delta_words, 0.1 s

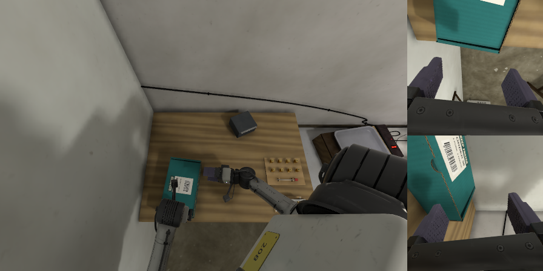R 22 831 173, -97 21 14, -20 -98 3, 94. L -106 769 9, -4 100 1, 99 4 -13, 94. Base. Head -49 66. Camera 980, 0 91 41, 100 0 0

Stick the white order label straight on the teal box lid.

done
